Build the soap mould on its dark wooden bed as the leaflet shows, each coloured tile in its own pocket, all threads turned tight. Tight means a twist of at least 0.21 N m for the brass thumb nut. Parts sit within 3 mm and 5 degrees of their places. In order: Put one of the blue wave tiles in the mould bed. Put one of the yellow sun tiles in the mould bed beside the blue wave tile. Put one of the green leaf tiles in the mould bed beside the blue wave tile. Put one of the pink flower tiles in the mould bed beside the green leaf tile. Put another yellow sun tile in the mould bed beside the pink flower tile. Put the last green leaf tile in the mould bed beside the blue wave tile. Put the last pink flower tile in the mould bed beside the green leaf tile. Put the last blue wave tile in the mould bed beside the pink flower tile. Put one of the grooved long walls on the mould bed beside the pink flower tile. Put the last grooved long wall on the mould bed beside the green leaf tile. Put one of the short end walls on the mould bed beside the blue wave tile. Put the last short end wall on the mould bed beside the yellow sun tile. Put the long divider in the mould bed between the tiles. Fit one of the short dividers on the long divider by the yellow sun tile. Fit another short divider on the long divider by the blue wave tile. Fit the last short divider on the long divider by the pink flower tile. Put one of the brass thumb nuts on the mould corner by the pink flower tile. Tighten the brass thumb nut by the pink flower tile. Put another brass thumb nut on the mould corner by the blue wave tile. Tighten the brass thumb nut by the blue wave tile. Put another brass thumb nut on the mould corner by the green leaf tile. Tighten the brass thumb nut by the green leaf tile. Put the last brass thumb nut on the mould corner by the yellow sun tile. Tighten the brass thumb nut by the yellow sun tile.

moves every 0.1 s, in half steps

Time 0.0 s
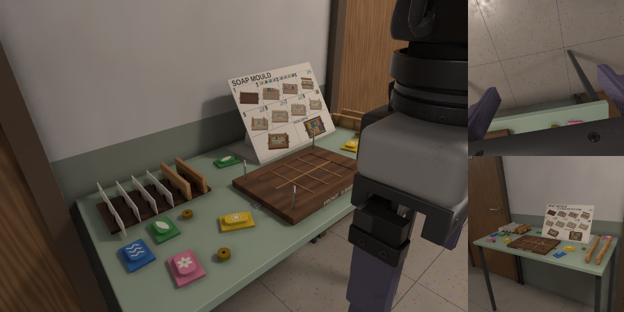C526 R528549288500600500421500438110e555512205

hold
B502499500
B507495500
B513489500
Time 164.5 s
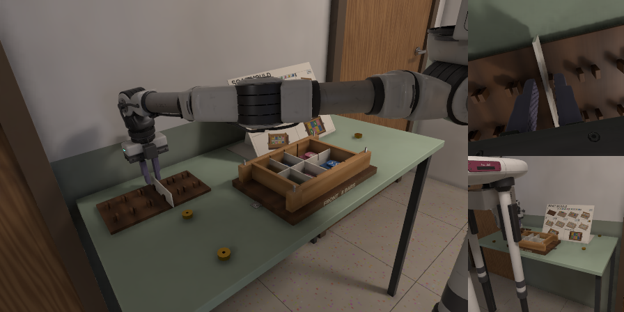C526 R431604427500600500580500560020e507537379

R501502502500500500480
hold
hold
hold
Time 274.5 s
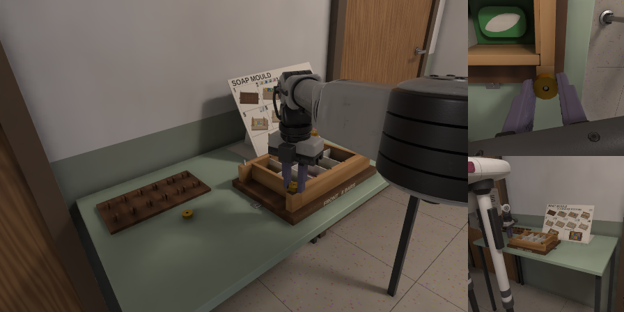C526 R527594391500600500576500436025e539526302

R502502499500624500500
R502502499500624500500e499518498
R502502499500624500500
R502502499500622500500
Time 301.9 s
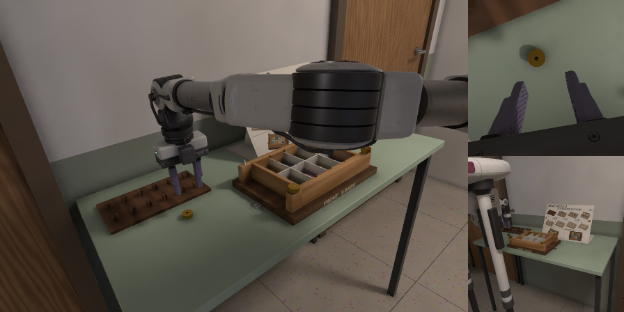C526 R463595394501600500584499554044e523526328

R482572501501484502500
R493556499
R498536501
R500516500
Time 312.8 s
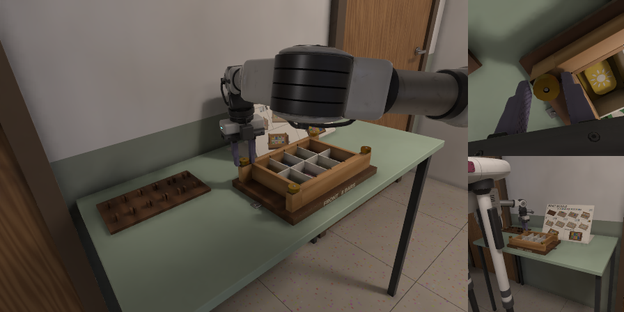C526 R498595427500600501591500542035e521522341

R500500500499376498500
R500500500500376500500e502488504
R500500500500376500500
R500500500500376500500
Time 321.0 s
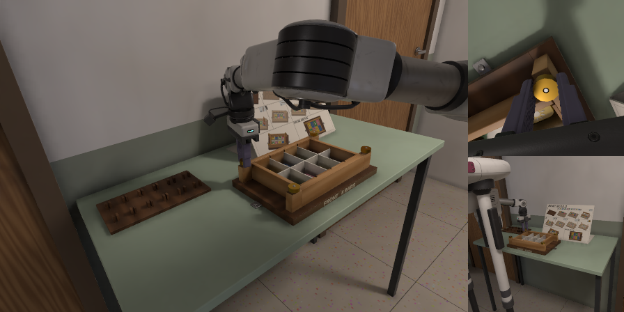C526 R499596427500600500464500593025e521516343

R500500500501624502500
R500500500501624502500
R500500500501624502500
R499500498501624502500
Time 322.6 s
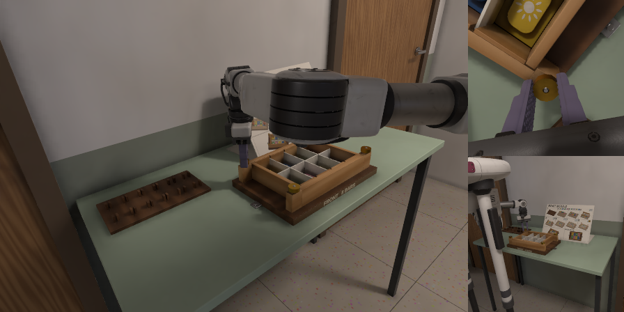C526 R499596428500600500481500402025e520528340

R499500498500622500500
R499500498501622502500
R499500498501616502510
R499500498500572500500
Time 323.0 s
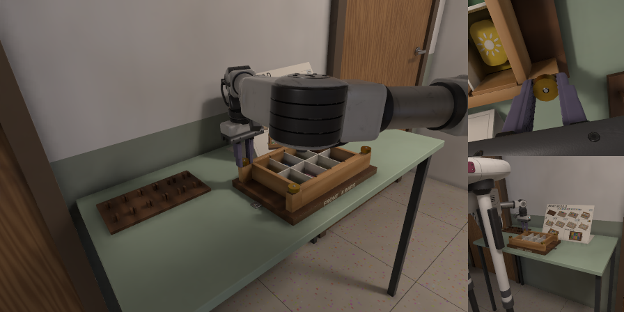C526 R499596428500600500414500448025e520530340

R499500498500516500500
R499500498500452500500
R499500498500404500500e501500497
R500500500500380500500
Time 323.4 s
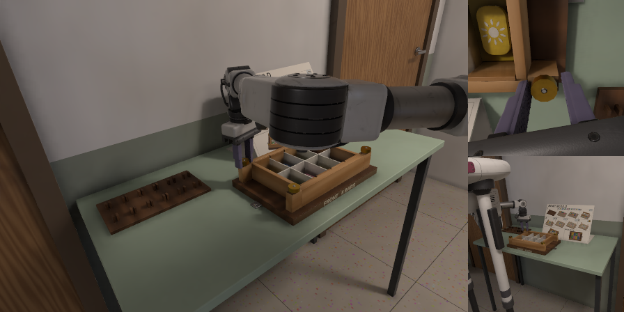C526 R498596427500600500434500425035e520530340

R501500502499376498500
R501500502501376497500
R500500500500376500500
R500500500500376500500
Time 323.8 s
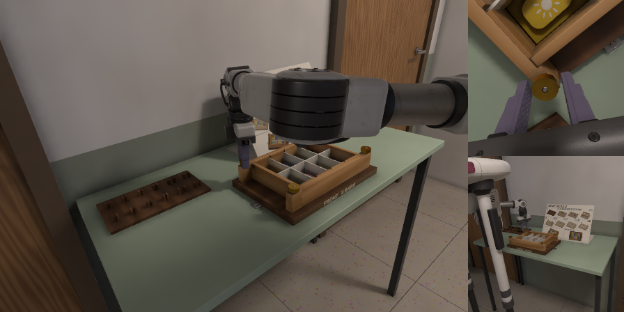C526 R498596427500600500529500404035e520528340

R500500500500378500500
R500500500500378500500
R500500500500376500500
R500500500502376499500
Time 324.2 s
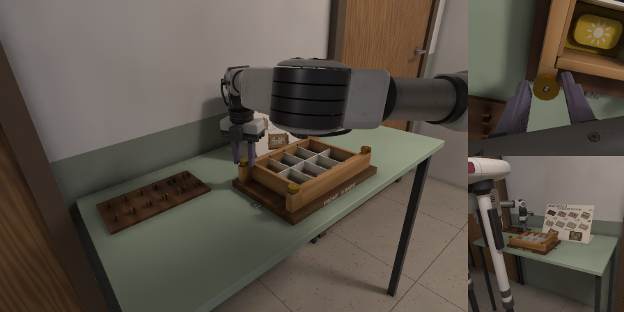C526 R498596427500600500588500453035e520525340

R500500500501376497500e500496500
R500500500499376498500
R501500502500376500500
R501500502500376500500
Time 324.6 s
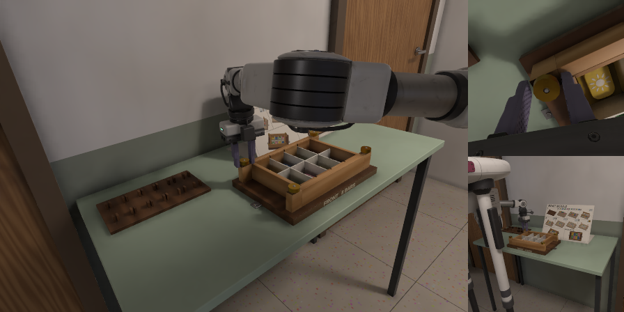C526 R499596428500600501587500550035e520523341

R500500500500378500500
R500500500499378498500
R500500500500376500500
R500498500500376500500
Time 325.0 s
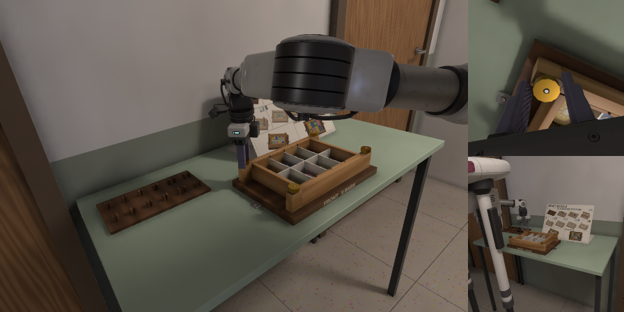C526 R498596427500600500516500599035e521519342

R500500500500376500500
R500500500499376498500
R500500500499376498500
R500500500500376500500e505484504
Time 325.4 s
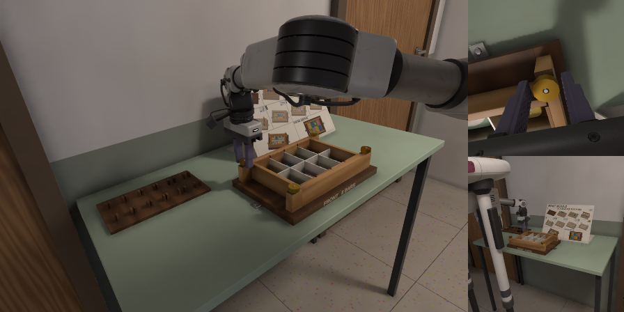C526 R498596427500600500432500574035e522515343

R500500500500382500478
R500500500500410500500
R500498500500444500500
R501500502500474500500
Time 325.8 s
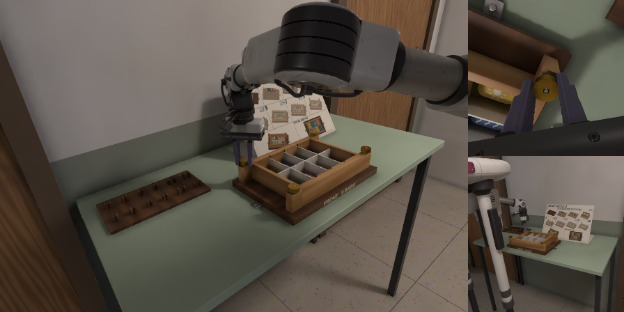C526 R498596427500600500403500525025e522512344

hold
hold
R500500500500500500500
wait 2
R501500502500522500500
R500500500500548500500
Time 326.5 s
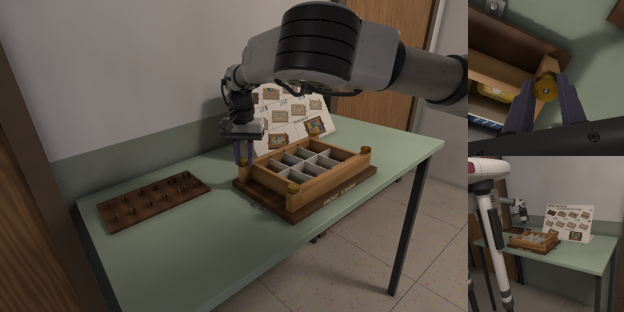C526 R498596427500600500404500529025e522512344

R500500500500580500500
R500500500500606500500
R500500500500620500500
R500500500500624500500
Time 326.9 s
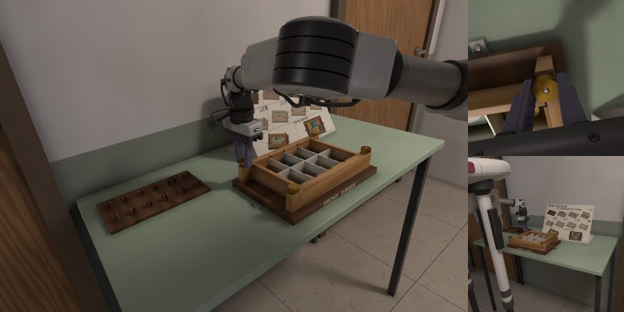C526 R498596427500600500446500584025e522516343

R500500500501624502500
R500500500501624502500
R500500500501624502500
R500500500500624500500
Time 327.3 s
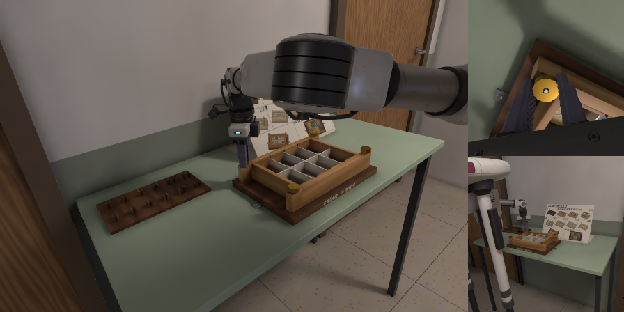C526 R498596428500600500521500598025e521520342

R500500500500622500500
R499500498501622502500
R499500498501624502500
R499500498500624500500
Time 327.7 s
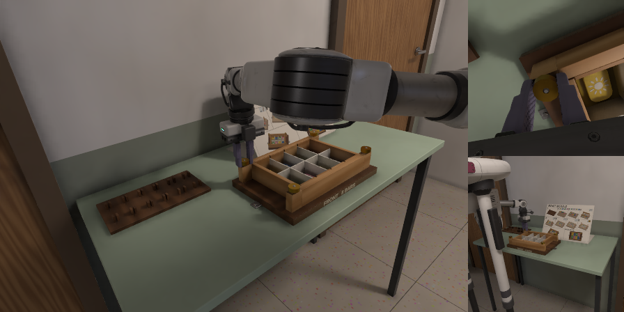C526 R499596428500600500589500545025e520523341

R499500498500624500500
R499500498500624500500
R499500498500622500500
R499500498500622500500
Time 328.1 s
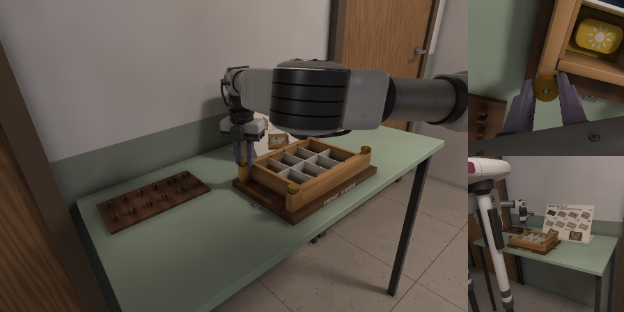C526 R499596428500600500585500448025e520526341

R499500498501624502500
R499500498501624502500
R499500498501624502500
R499500498501624502500
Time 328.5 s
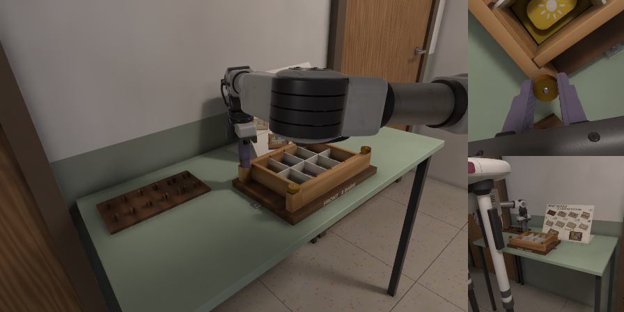C526 R499596428500600500513500401025e520528340

R499500498500622500500
R499500498500622500500
R499500498500624500500
R499502498502616499510
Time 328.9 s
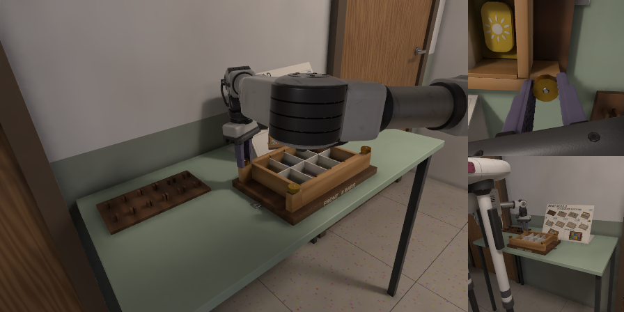C526 R499596428500600500431500428025e519530340

R499500498502572499500
R499500498500518500500
R499500498500456500500
R500500500500410500500
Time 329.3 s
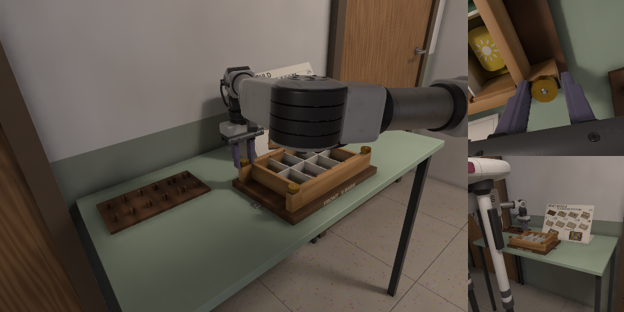C526 R498596427500600500418500442035e520531340

R500500500500388500500
R501500502500384500500e500500500
R501500502500384500500
R500500500500386500500
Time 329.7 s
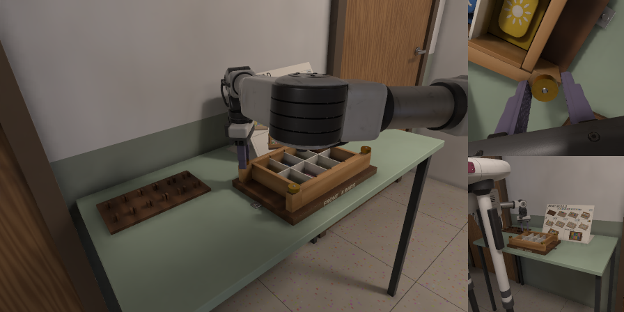C526 R499596427500600500477500403035e520530340

R500500500500386500500
R500500500502384499500
R500500500501384497500
R500500500499386498500
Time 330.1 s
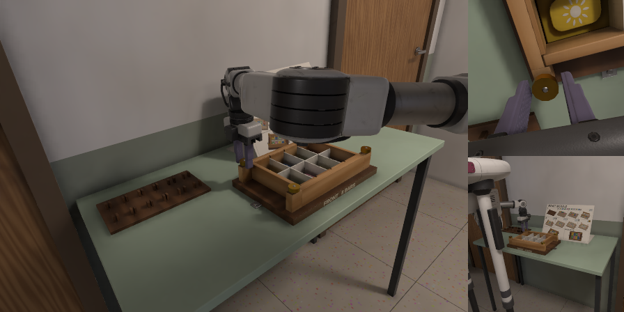C526 R498596427500600500565500424035e520528340

R500500500500386500500
R500500500500384500500
R500500500500384500500
R501500502500386500500
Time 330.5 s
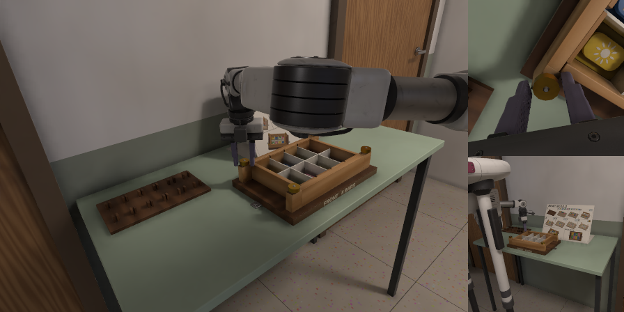C526 R498596427500600500600500497035e520525341

R501500502500386500500
R500500500500384500500e501492502
R500500500500384500500
R500500500501386497500
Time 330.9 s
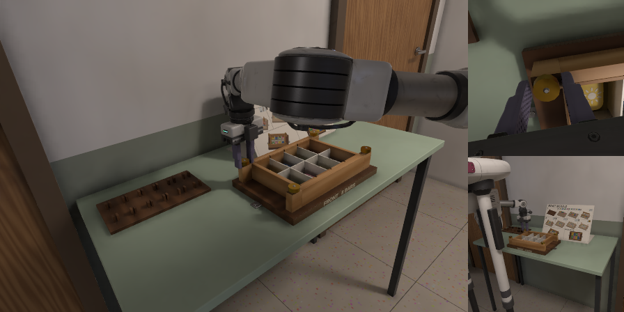C526 R498596427500600500569500572035e520522341

R500500500501386497500
R500500500500384500500
R500500500498384501500
R501500502500390500478
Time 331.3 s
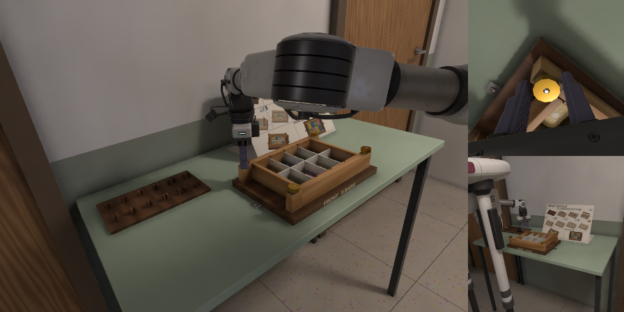C526 R499596427500600500493500600035e521519342

R500498500500416500500
R500500500500446500500
R500500500500474500500
R500500500500490500500
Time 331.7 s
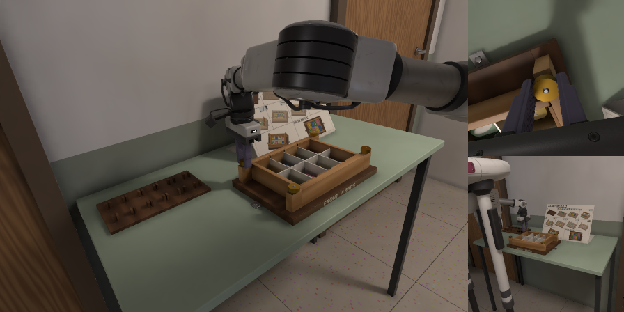C526 R499596427500600500451500587025e521516343

hold
hold
hold
hold
R500500500500522500500
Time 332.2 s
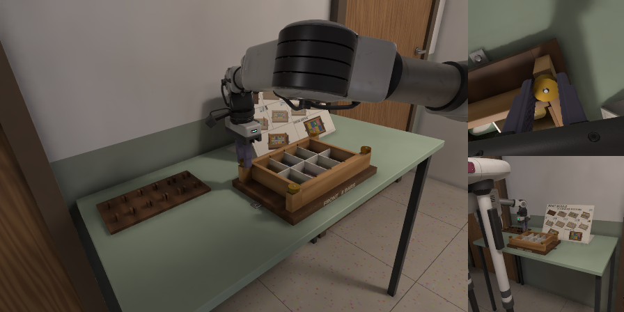C526 R499596427500600500451500587025e522516343

R500500500500548500500
R500500500500580500500
R500500500500604500500
R499500498500618500500
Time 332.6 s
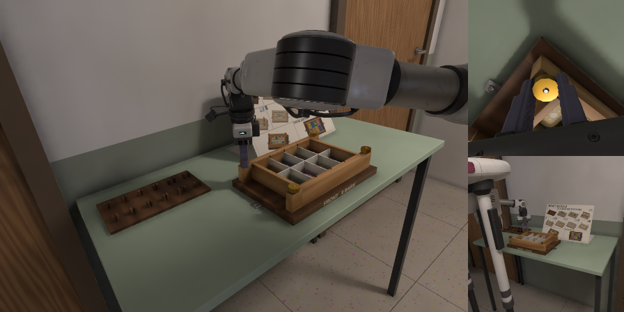C526 R499596427500600500511500599025e521518342

R499500498500622500500
R499500498500622500500
R500500500501620502500
R500500500501620502500
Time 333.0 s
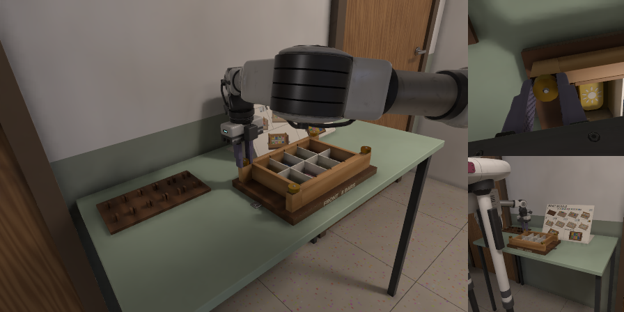C526 R499596428500600500577500564025e520522341

R499500498500620500500
R499500498500622500500
R499500498500622500500
R499502498501620502500
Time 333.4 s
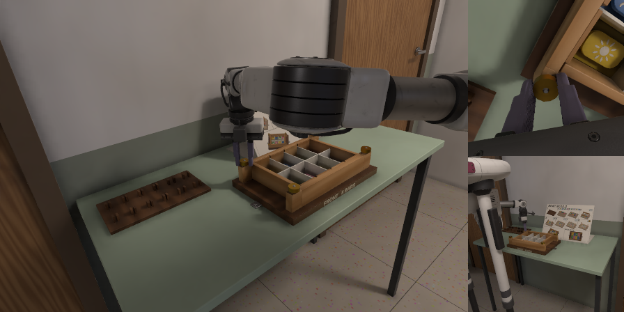C526 R499596428500600500596500471025e520525341

R499502498501616502500
R499502498500588500500
R499500498500560500500
R499500498500544500500
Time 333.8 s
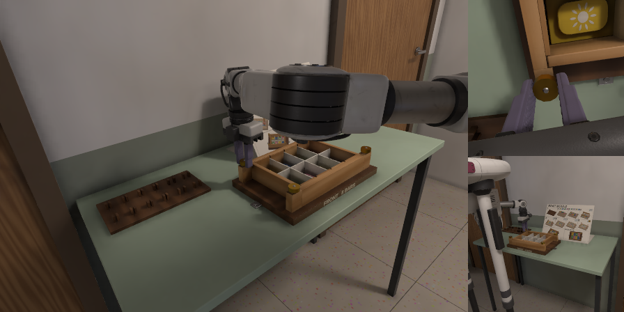C526 R499596428500600500563500423025e520527340

R499500498500540500500
R499500498500540500500
R499500498500540500500
R499500498501540502500
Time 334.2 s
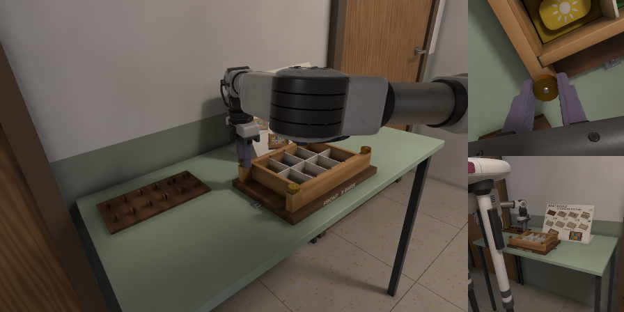C526 R499596428501600500539500408025e520528340

R499500498501540502500
R499500498500540500500
R499500498500540500500
R499500498500532500500
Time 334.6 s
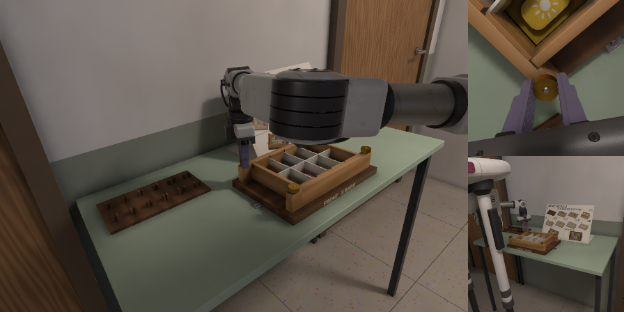C526 R499596428500600500512500401025e520529340

R499500498500522500500
R500500500500494500500
hold
hold
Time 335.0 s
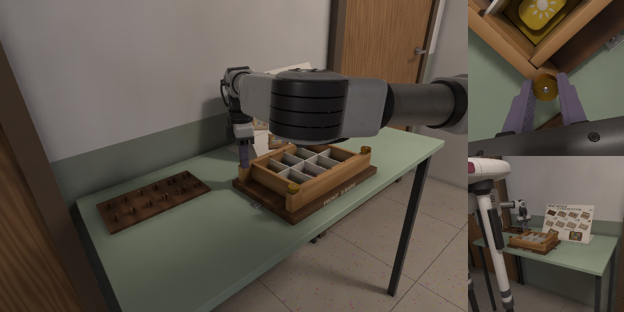C526 R498596428500600500511500401025e520529340

hold
hold
R500500500500498500513
hold
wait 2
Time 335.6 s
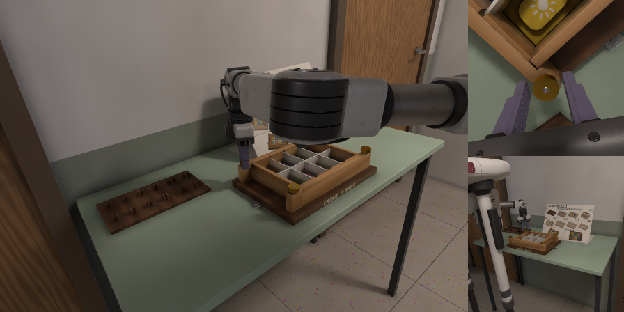C526 R498596428500600500512500401038e520529340

hold
hold
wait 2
R500484500
R499466498
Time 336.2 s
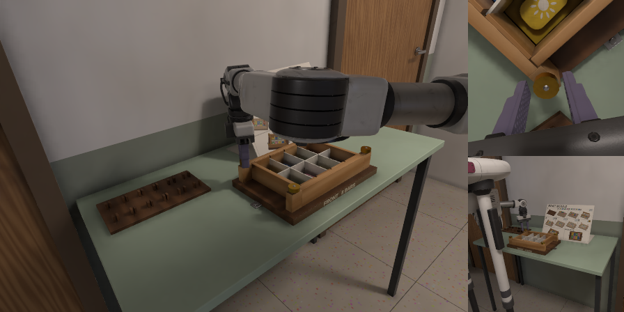C526 R498594428500600500512500401038e520528340

R494440494
R486420487500500500532
R469412473
R455418463
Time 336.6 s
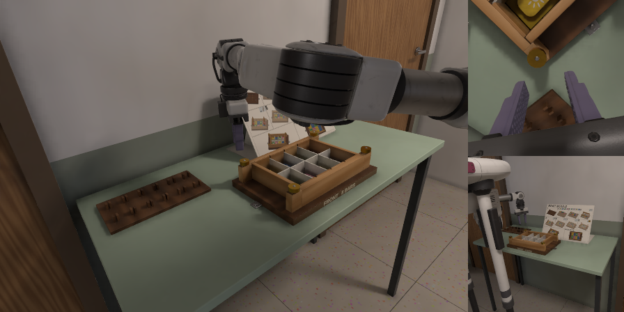C526 R494578424500600500513500401049e521521338

R449430462
R456442465
R469460473
R481474486500500500500
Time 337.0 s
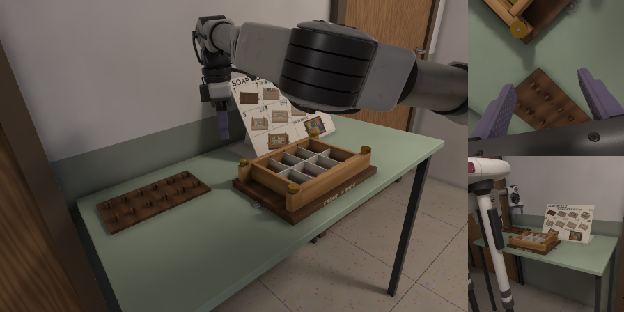C526 R486567417500600500513500401070e523516336

R490488494
hold
hold
hold
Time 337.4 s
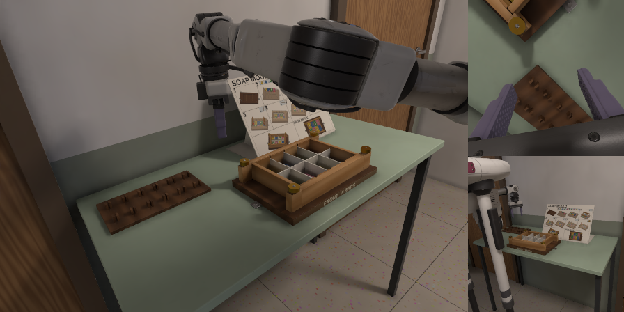C526 R485566417500600500513500401070e523515336

hold
hold
hold
hold
